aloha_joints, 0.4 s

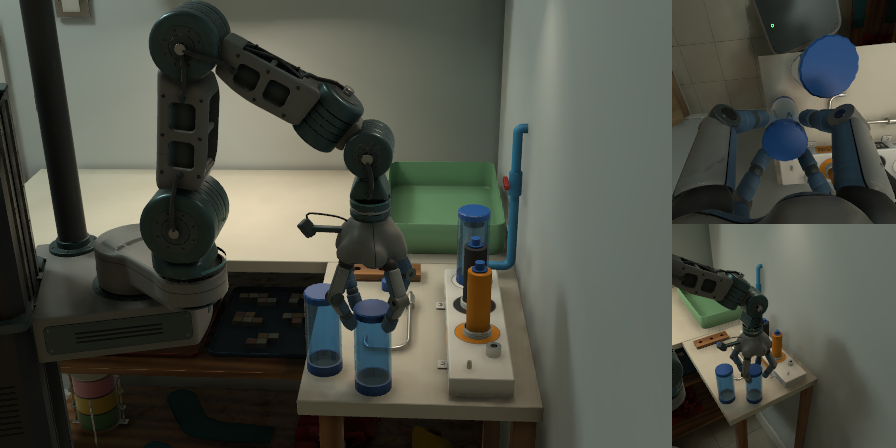R joints 59 -41 -1 130 0 51 -41, 411 -222 136, 0 0 -100, 91 41 0, 59, tips 0 -39 158, 40 0 158, 0 39 157, -40 0 157. Torso joints 577. Base. Camera 150 -1413 812, 16 90 -40, 98 -18 -3
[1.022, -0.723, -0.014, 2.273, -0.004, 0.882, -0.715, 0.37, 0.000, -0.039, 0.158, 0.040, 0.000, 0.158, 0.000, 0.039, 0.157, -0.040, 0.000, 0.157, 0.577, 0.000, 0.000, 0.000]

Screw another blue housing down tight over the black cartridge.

[1.022, -0.724, -0.015, 2.273, -0.004, 0.883, -0.715, 0.23, 0.000, -0.026, 0.153, 0.020, 0.000, 0.151, 0.000, 0.020, 0.151, -0.020, 0.000, 0.151, 0.577, 0.000, 0.000, 0.000]
